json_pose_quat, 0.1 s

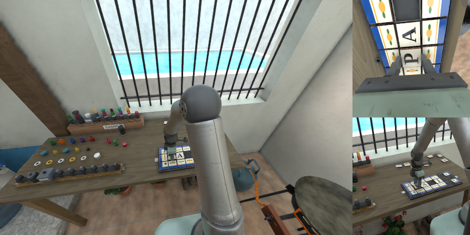R 460 103 35, 0 0 -100, -100 0 0, 49. Camera 18 138 703, 77 -11 -63, -14 -99 0
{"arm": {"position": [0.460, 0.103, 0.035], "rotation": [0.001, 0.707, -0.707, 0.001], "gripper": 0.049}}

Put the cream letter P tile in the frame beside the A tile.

{"arm": {"position": [0.460, 0.103, 0.031], "rotation": [0.000, 0.707, -0.707, 0.001], "gripper": 0.038}}
